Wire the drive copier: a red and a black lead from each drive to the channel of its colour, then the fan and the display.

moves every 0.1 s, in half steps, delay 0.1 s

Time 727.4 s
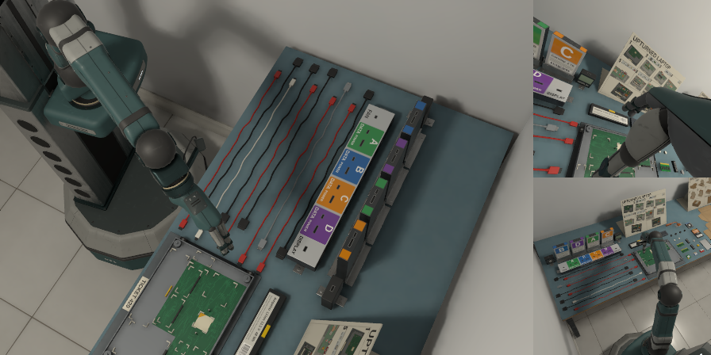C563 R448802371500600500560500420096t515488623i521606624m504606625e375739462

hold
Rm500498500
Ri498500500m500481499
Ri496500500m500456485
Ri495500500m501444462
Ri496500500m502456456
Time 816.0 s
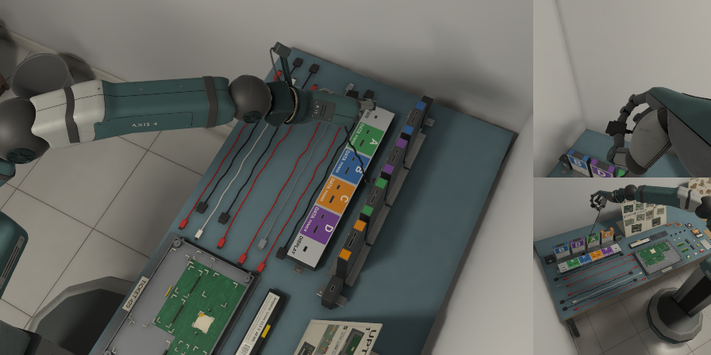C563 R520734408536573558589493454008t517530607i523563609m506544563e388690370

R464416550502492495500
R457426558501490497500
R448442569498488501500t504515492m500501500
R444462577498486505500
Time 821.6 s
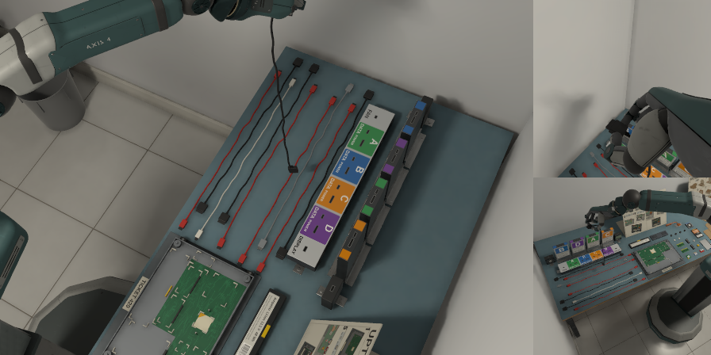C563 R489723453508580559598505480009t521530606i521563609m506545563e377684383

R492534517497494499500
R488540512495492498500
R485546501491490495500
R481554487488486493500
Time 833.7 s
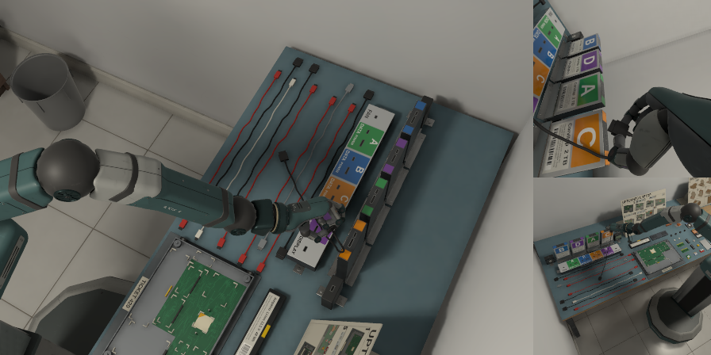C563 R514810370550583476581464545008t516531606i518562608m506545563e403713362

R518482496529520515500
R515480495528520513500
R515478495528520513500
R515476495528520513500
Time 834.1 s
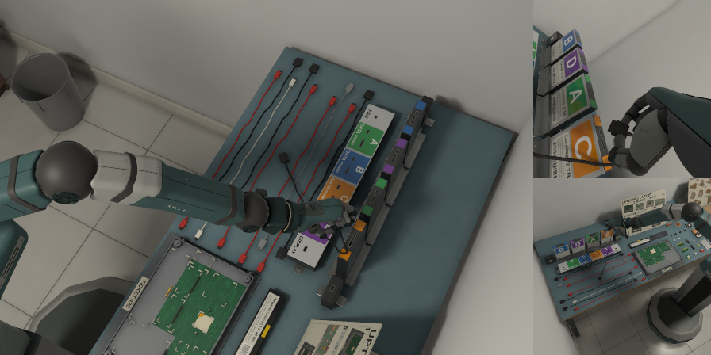C563 R517806370539592489590465525008t516531606i518562608m506545563e403712360

R514476496528520513500
R514478498528522513500
R517482499527522514500
R521488501527522514500
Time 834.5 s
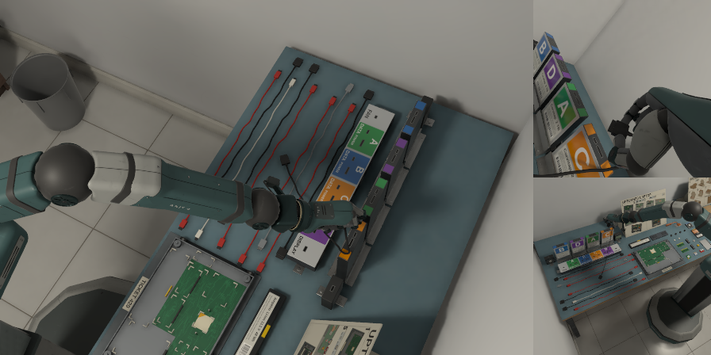C563 R520802370528596503596472503008t516531606i518562608m506545563e404713359

R523496507526522512500
R527508514527522511500
R530520521527522511500
R532532529528522513500
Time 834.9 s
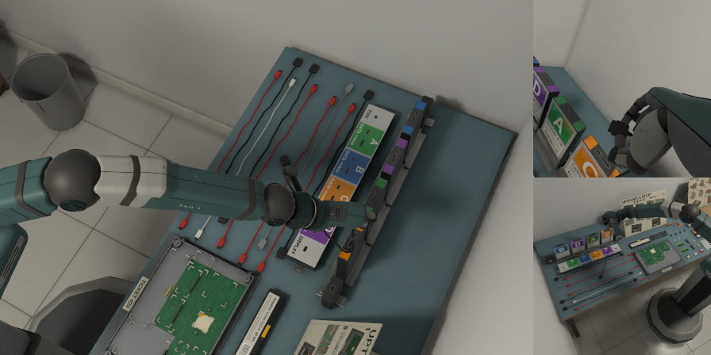C563 R525802373521596519597483482008t515531606i518562608m506545563e407722360

R530544535527522514500
R521556534525522510500t500515491
R514562529521518508500
R506556517511512506500
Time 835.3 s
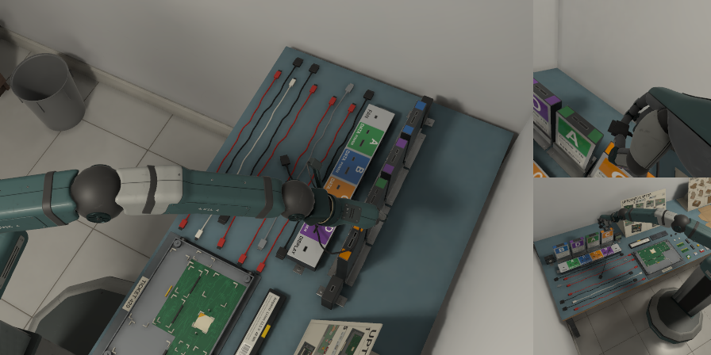C563 R530812380516593534594497465008t515531606i518562608m506545563e410743362

R501548506
R501528502
hold
hold
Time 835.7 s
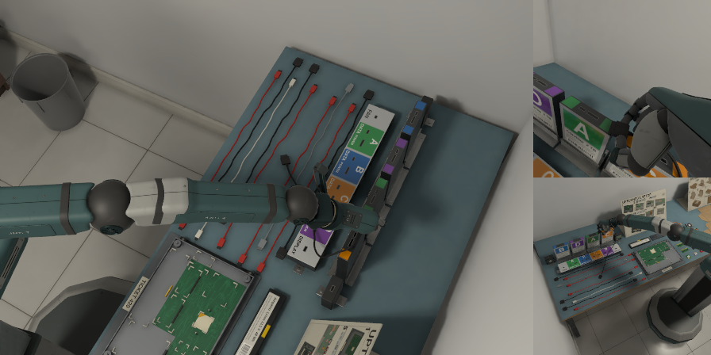C563 R531820382515592537592500462007t514531606i518562608m506545563e409753363

R500500500500500500500
hold
hold
hold
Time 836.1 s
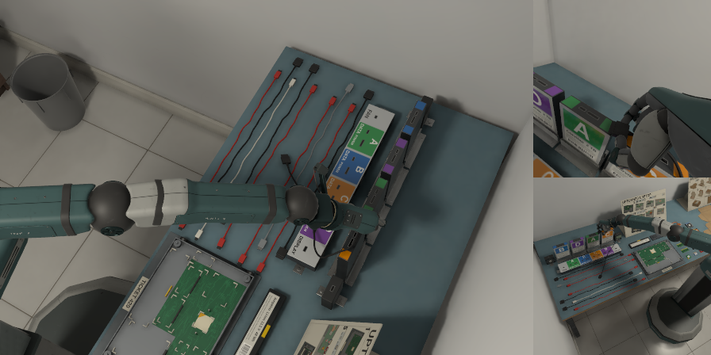C563 R531820382515592537592500462007t514531606i518562608m506545563e409754363

hold
hold
hold
R500504500504504498500t502513492i503485493
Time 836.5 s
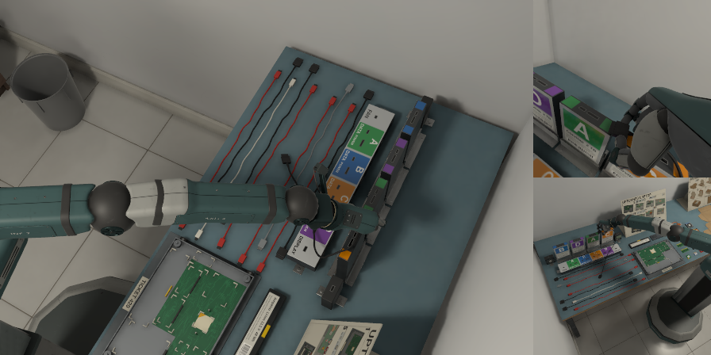C563 R531820382515592536592500462007t514531606i518562608m506545563e409754363

R502508499507506497500t501510494i502488495
R500508500511512495500t502507495i501490496
R500510500516516492500t502506496i500492496
R500508500519518489500t502504497i501492496
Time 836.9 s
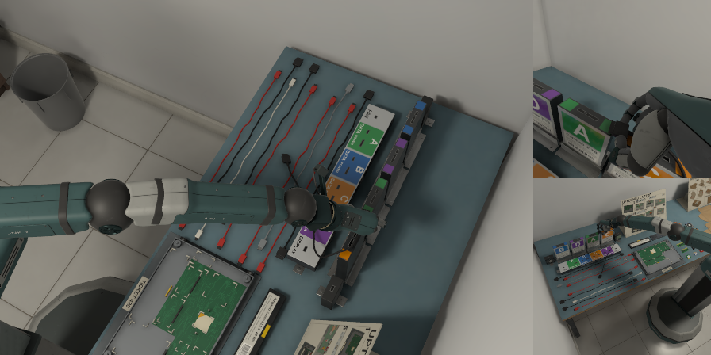C563 R531821382520589541590500456008t514531606i518563609m506545563e410748363

R497506499519518489500t501503498i501492497
R498506501523518487500i501493497
R498508501522518485500t501502498
R498508501515512491500
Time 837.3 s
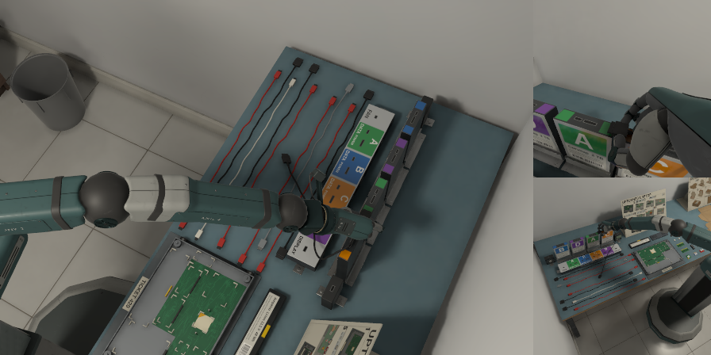C563 R532821382534579551583500444008t516531606i518564609m506545563e410742362

R500508500t501502499i501494498m500499501
R500510500
R500510500500500500500t501502499m500499502
hold
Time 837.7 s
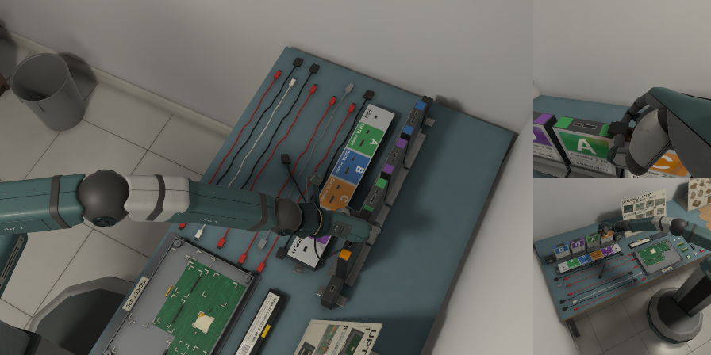C563 R532821382539576553581500441008t517530606i518563609m506544564e410742362

hold
Rm500500501
hold
Rm500500501
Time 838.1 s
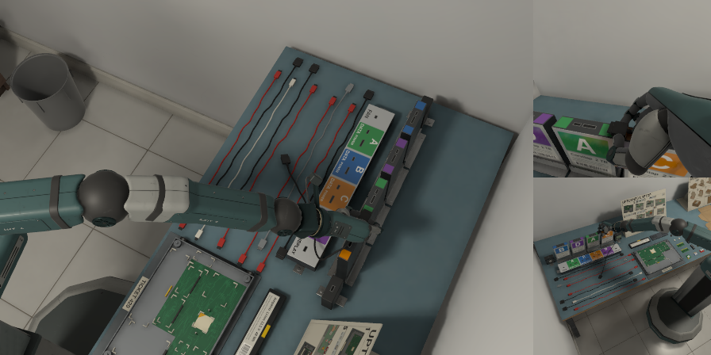C563 R532821382539576553581499441008t518530606i518563609m507544565e410742362

hold
Rt500503499i500493497m500500502
Rt501508497i502489495
R499506503t502514494i503484492m500500501
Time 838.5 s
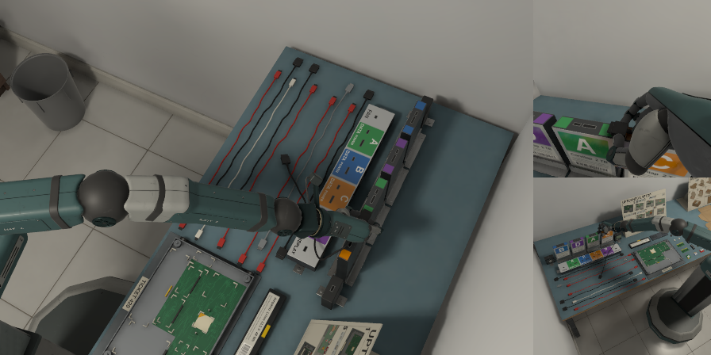C563 R532821382539576553581499442008t518530606i518563608m507544566e410742362

R499504503t501515493i503483491m500501499
R501502502t501515493m500501498
hold
R500502500m500500498
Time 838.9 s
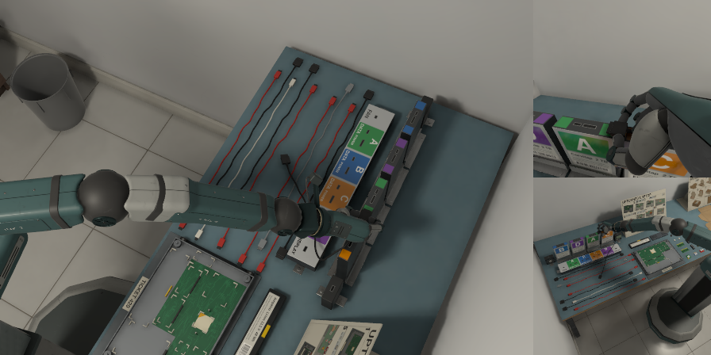C563 R532821382538576553581500441008t518530607i523563609m507545565e410742362

hold
hold
hold
hold
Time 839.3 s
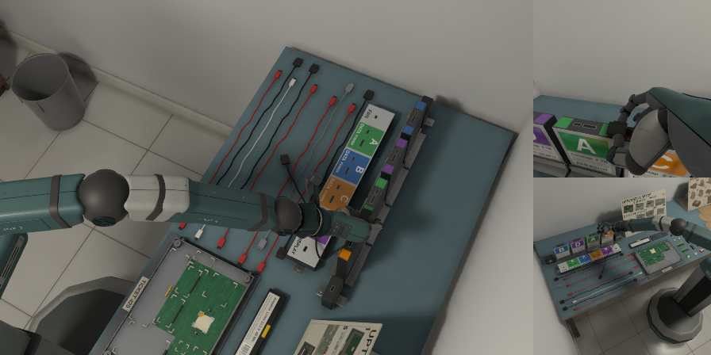C563 R532821382538576553581500441008t518530607i523562609m507545564e410741362

R499484503
R495466504
R486448507493494499500
R476444509486488498500
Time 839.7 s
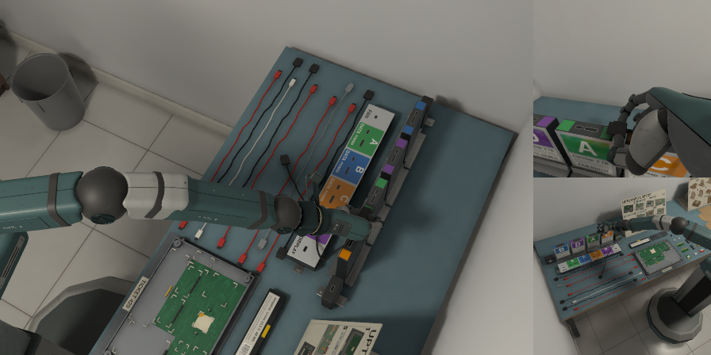C563 R531817383538576553581500442008t517530607i524562609m507545563e409734363

R471446509479482497500
R468456506474480497500
R465464505472478498500
R465468505471476498500
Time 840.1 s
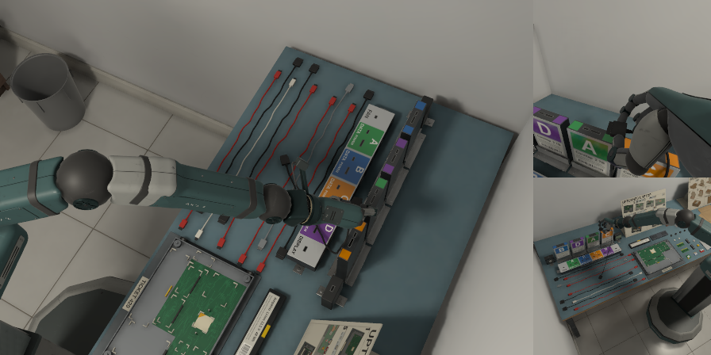C563 R524807383534583545588489454008t516530607i524562609m507545563e406719363

R464468504470476497500
R463470502471478496500
R461470501472478498500
R460470499471478498500
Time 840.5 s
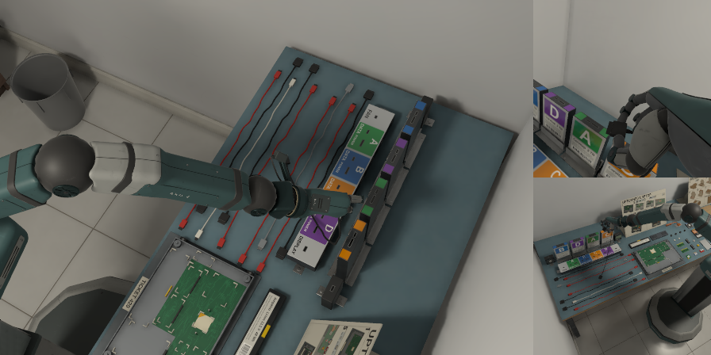C563 R516800383530590531594478473008t516530607i524562609m507545563e401708363

R457470498470476497500
R455472499471478496500
R454474497471478496500
R454476497470478497500
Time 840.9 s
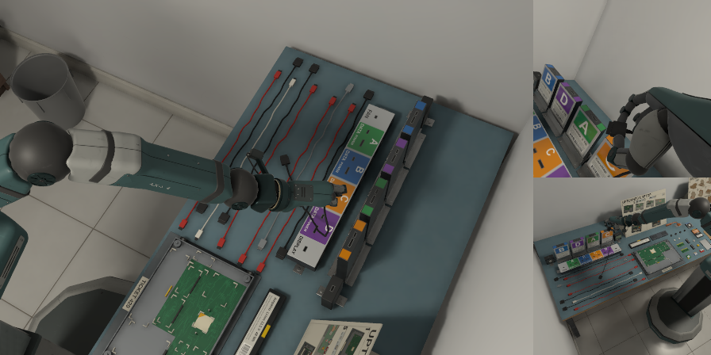C563 R507794382529594516596472495008t516530607i524562609m507545563e395697363

R456480496471478498500
R462488498472478498500
R471498500471478496500
R480508500471476496500
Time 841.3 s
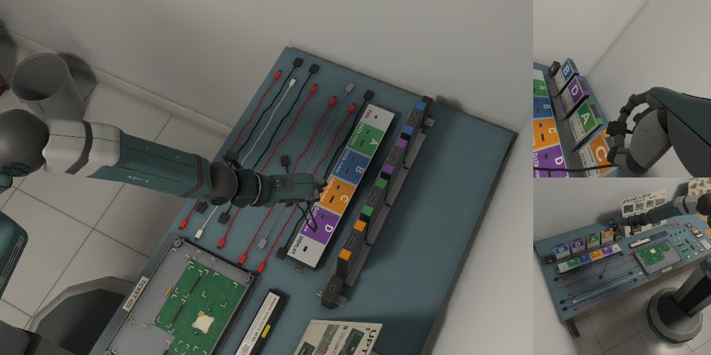C563 R498791381530595500594470517008t516530607i524562609m507545563e390691364

R490516502470476497500
R497526504471478496500
R507538506471478496500
R512546507471478496500
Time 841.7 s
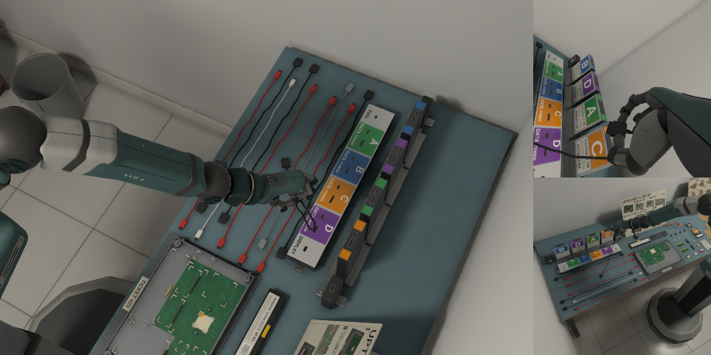C563 R497795381535593485588473539008t516530607i524562609m507545563e392693365

R518552509471478496500
R519556509471478496500
R518558509471476494500
R517558512472476493500
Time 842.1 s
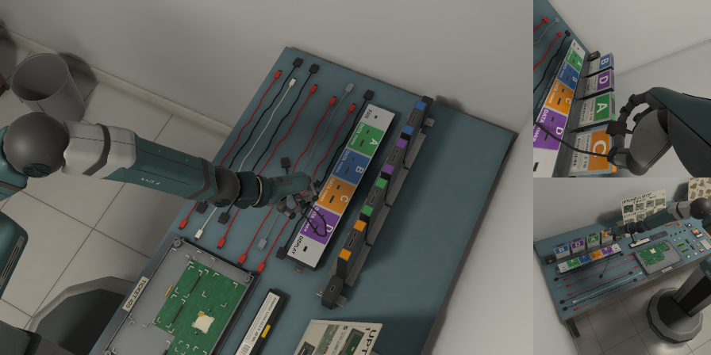C563 R501806382541587472579481558008t516530607i524562609m507545563e398703367

R514558511472478493500
R513558509472478493500
R513558509471476494500
R511558510471476494500
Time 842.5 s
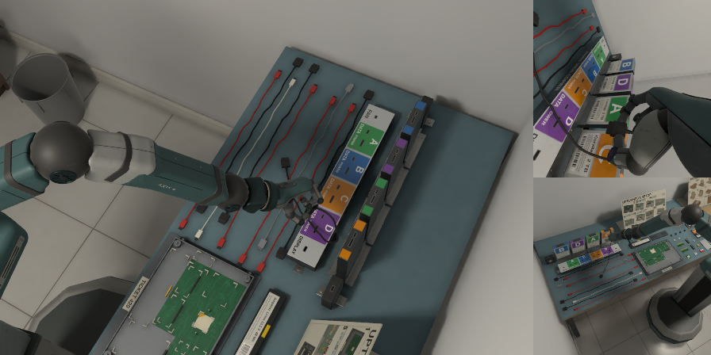C563 R504818383550578463567492574008t516530607i524562609m507545563e403714369

R508560512472478493500
R505562511472478493500
R505564511472478493500
R504564509475480494500
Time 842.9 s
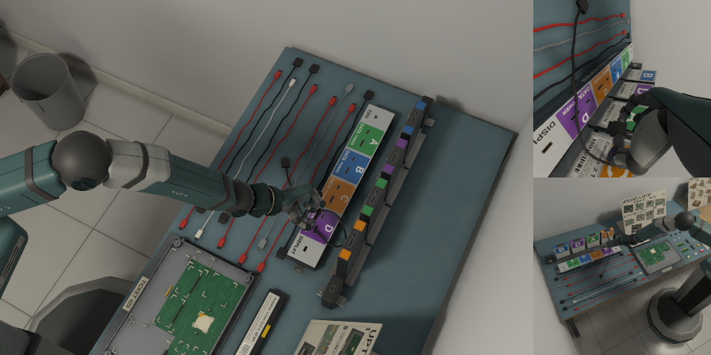C563 R507831385561567457553506584008t516530607i524562609m507545563e406726371

R502558508482486495500
R500548504492492497500
R498526501497498499500
R498508501
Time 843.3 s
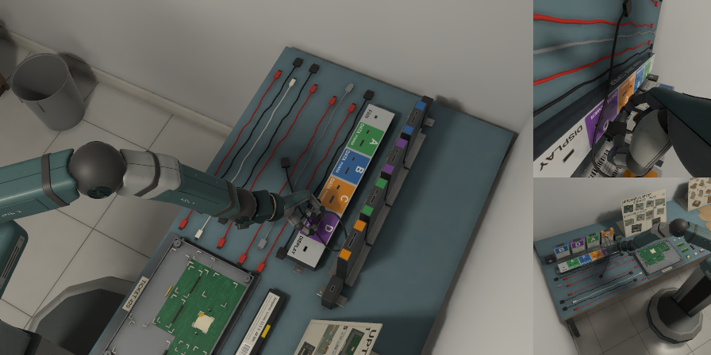C563 R507842386566560455546514588008t516530607i524562609m507545563e408735372

hold
hold
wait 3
R501484502
R501468506
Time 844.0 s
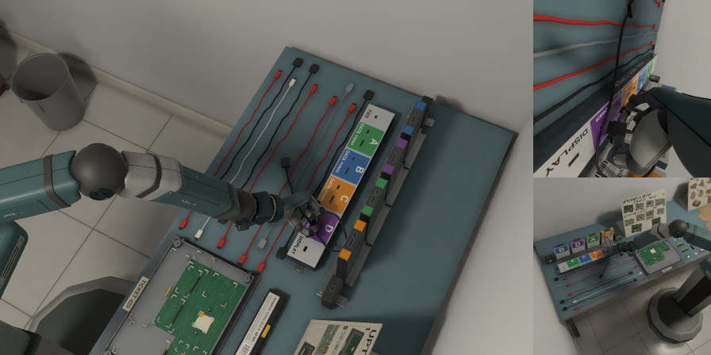C563 R507842386566560455546514588008t516530607i524562609m507545563e407734372

R499460527504498498500
R498460552505496496500
R496458575508494494500
R494454587510492493500
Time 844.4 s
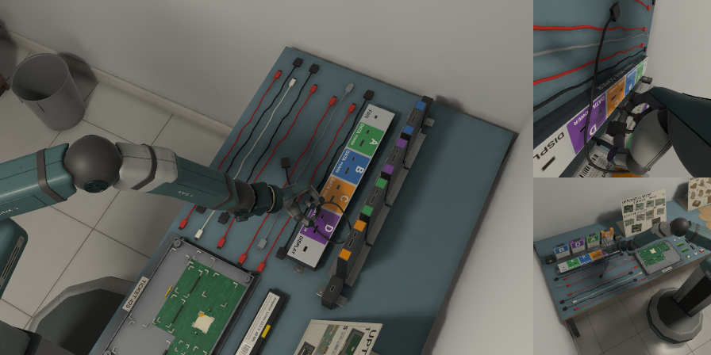C563 R507834394569560459544511589008t516530607i524562609m507545563e405728376

R491454593510492493500t503516491i498483490
R489456589511492495500
R492474557507494497500
R497490521
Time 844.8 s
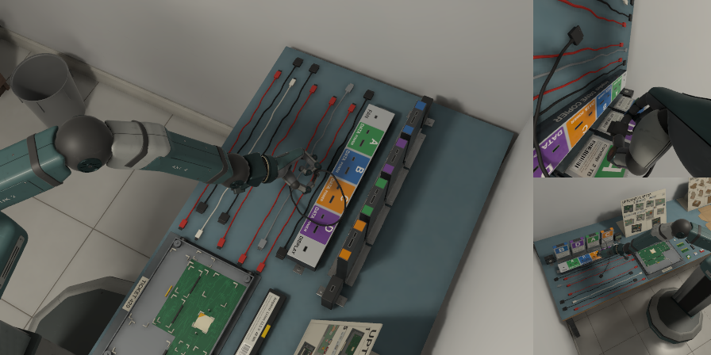C563 R506825413573560467539502592008t518530607i518562608m507545563e402724383

hold
hold
Rt500516492
B496500495
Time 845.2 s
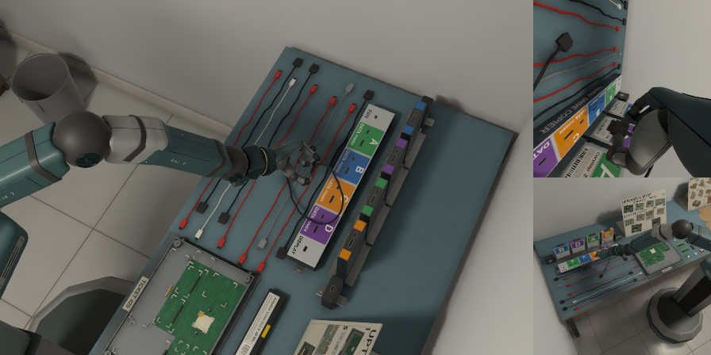C563 R506824414574560468539501592008t518530607i518562608m507545563e402724383

B484500481
R500500496 B469501464
B462501456
R499496494 B468501463
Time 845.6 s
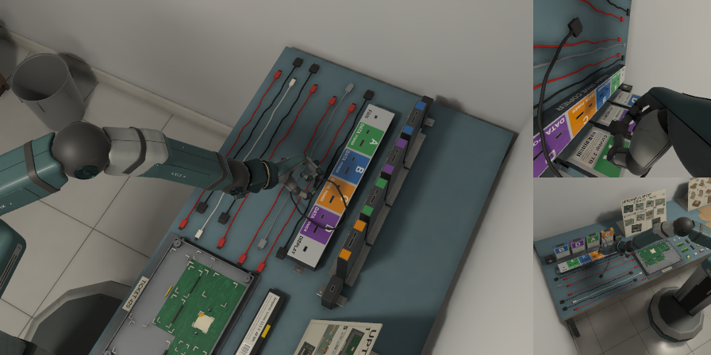C563 R508825392571559462545502589008t517530607i518562608m507545563e403724365

R499500505500500500500t500515492 B483500480
hold
R503504508
hold
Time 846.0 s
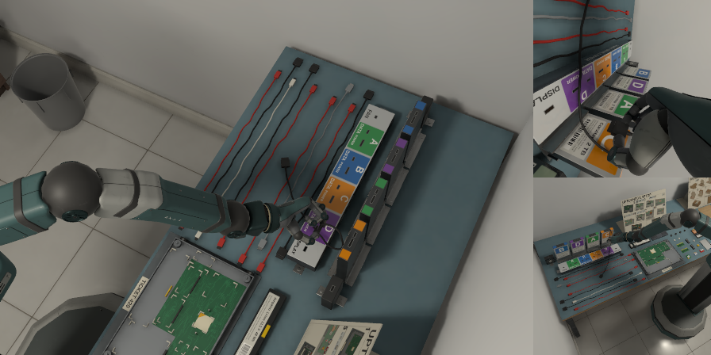C563 R508825376569560459550501587008t516531607i518562608m507545563e402724359

hold
R499498498
Rt500515492i504482490
hold
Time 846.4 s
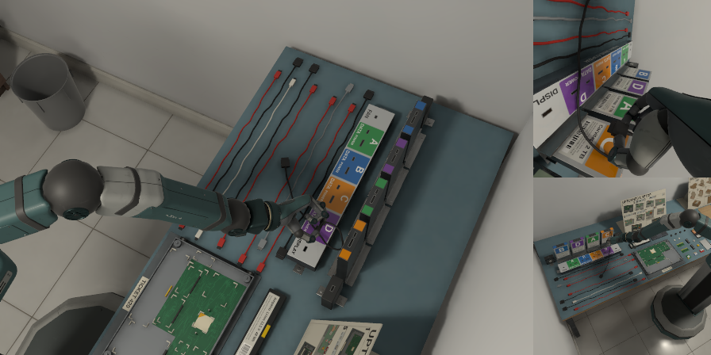C563 R508824377569560459550501587007t516531607i518562608m507545563e402724359

hold
hold
R500504504
R498530523503498498500
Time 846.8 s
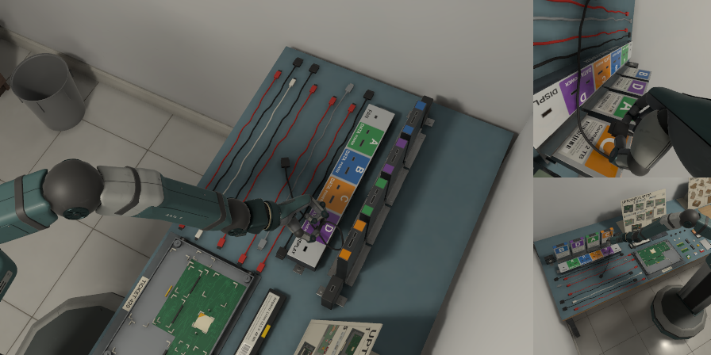C563 R508824377569560459550501587007t514531607i518562608m507545563e402724359

R498556542505496497500
R497564544505496497500
R495558534503496498500
R496548519t500515492
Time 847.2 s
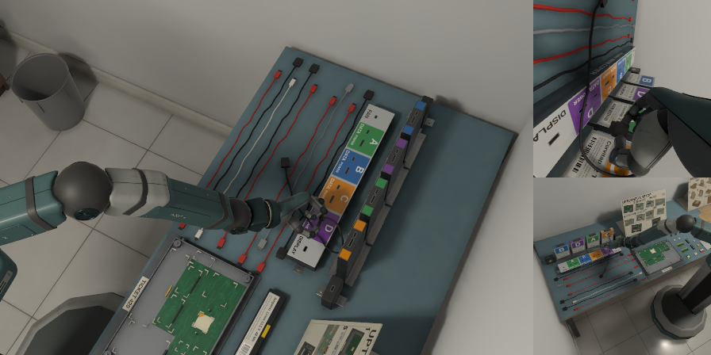C563 R508835384571560463548498588007t514531607i518562608m507545563e403736363

R498538508
R498522504
hold
hold
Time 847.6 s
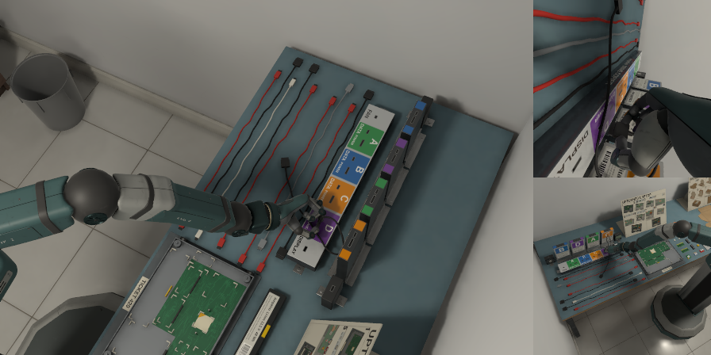C563 R507842386571560463547498588007t512531607i518562608m507545563e404741363

hold
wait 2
R500500500
Rt502513493i503484491
R500502500t502512493i503485492
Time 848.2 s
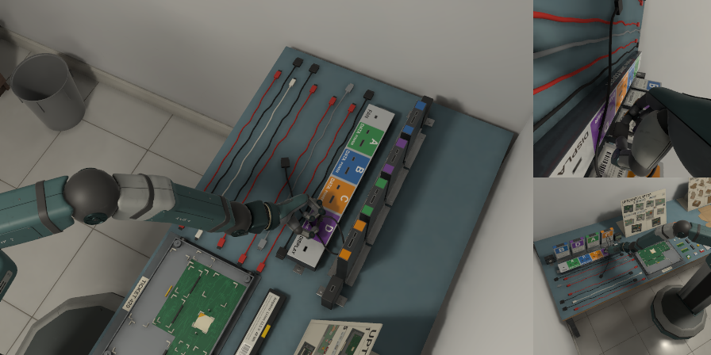C563 R507842386572560464547498588007t512531607i518562608m507545563e403741363

R500504500t503511494i502486493
R500504500i497490496
Rt505509495i500488494
hold
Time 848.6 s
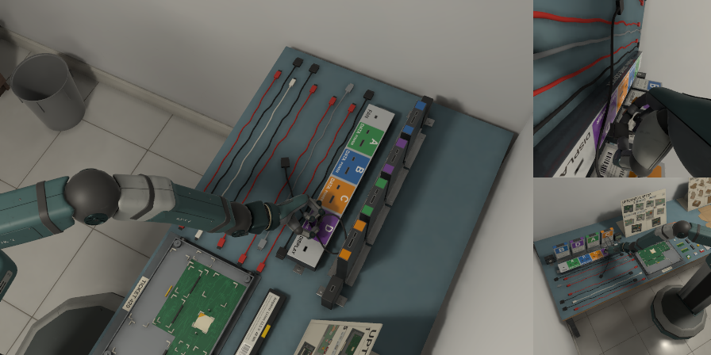C563 R507843386572560464547498588006t511532606i519562609m507545563e404742363

R500500500t504508496
hold
hold
hold
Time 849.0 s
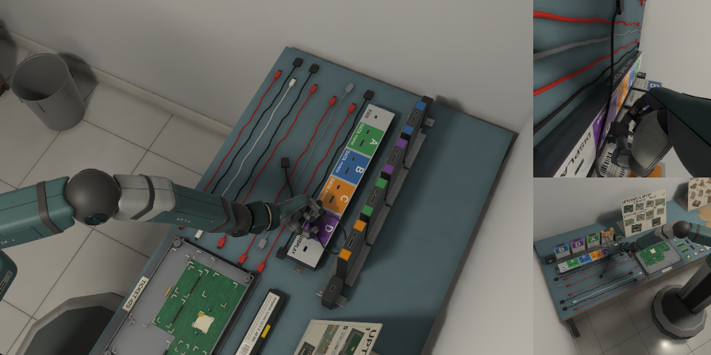C563 R507843386572560464547498588007t512531606i518562609m507545563e404742363

hold
hold
R501506497500500493500
R501510494501500487500
R500510496
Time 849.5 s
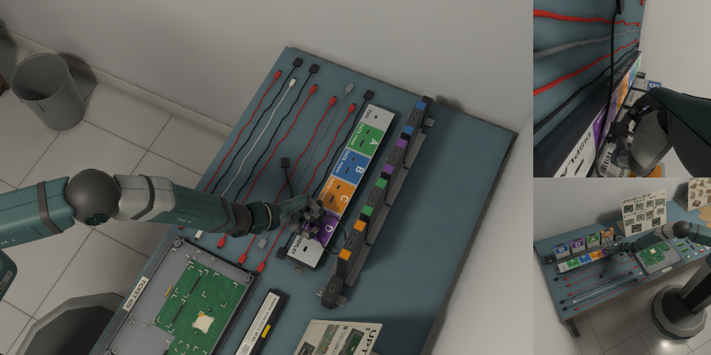C563 R508844386573557464547496588007t512531606i518562609m507545563e404744363

hold
hold
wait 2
R497502499
R497504499
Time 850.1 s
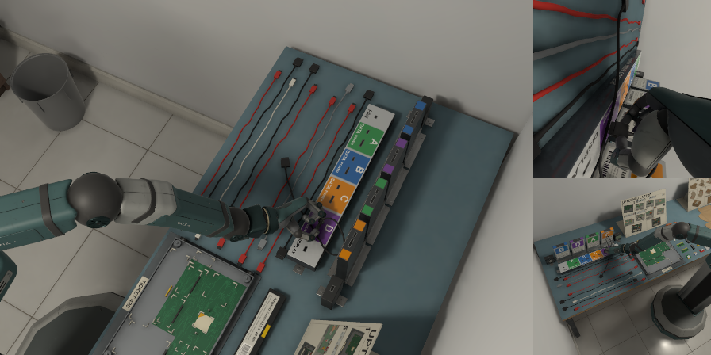C563 R508844385575556464547494588007t513531606i518562609m507545563e404744363

hold
R500504500
R498502501
R497502502
